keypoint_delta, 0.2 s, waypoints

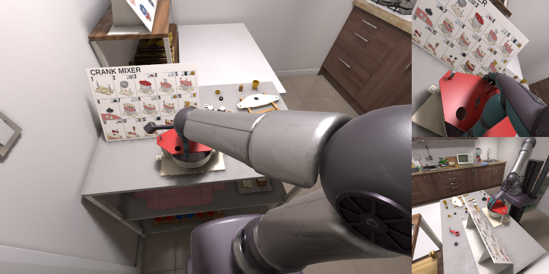R -71 514 401, -3 100 1, -12 -2 99, 96, tips 17 -24 117, 22 117 118, 5 116 119, -12 116 117, -28 109 99. Base. Camera 633, 0 78 62, 100 0 0

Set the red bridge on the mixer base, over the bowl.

R500510500500500501500500501t495507502i501485505m500491502r501491503l500501500 B500500500
